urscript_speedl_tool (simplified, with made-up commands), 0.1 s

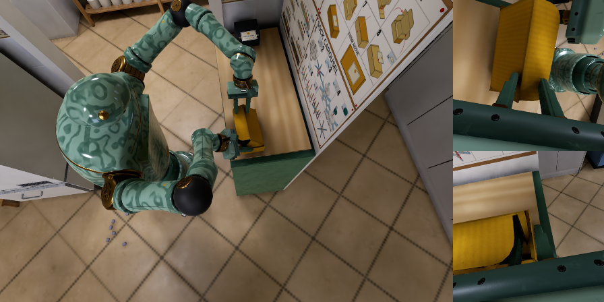R 32 822 324, 79 59 12, 18 -4 -98, 20. L 6 762 459, -4 94 -35, -99 -8 -11, 34. Base. Camera 911, -7 93 35, 100 7 0

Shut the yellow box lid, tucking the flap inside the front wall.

right: speedl(in_tool([-0.053, 0.009, -0.098, 0.07, -0.41, 0.06]), a=5)
right: rq_move(208)
left: speedl(in_tool([0.000, 0.000, 0.000, 0.00, 0.00, 0.00]), a=5)
left: rq_move(176)
set_base([0.000, 0.000, 0.00])
